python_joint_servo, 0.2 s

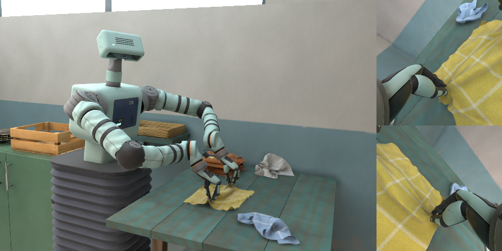R joints 65 31 -70 97 57 -98 114, 517 -37 833, 0 0 -100, 100 -6 0, 0, tips 13 30 105, 18 41 105, 3 41 106. L joints 69 56 -81 106 54 -68 98, 530 169 835, 0 -1 -100, -100 7 0, 0, tips 13 -33 105, 19 -44 106, 4 -42 105. Torso joints 249. Base. Camera 931 -1255 1324, -39 91 -16, 92 40 3
right.servo_j([1.128, 0.540, -1.225, 1.693, 0.991, -1.704, 1.982])
right.gripper.move(0.000)
right.move_thumb(0.013, 0.030, 0.105)
right.move_index(0.018, 0.041, 0.105)
right.move_middle(0.003, 0.041, 0.106)
left.servo_j([1.200, 0.986, -1.418, 1.843, 0.936, -1.188, 1.714])
left.gripper.move(0.000)
left.move_thumb(0.013, -0.033, 0.105)
left.move_index(0.019, -0.044, 0.106)
left.move_middle(0.004, -0.042, 0.105)
torso.move(0.249)
base.move(0.000, 0.000, 0.000)

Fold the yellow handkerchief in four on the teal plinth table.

right.servo_j([1.141, 0.548, -1.210, 1.712, 1.023, -1.733, 1.986])
right.move_thumb(0.013, 0.040, 0.102)
right.move_index(0.017, 0.034, 0.102)
right.move_middle(0.003, 0.038, 0.104)
left.servo_j([1.218, 0.998, -1.410, 1.856, 0.968, -1.201, 1.706])
left.move_thumb(0.013, -0.045, 0.102)
left.move_index(0.017, -0.036, 0.103)
left.move_middle(0.003, -0.039, 0.104)
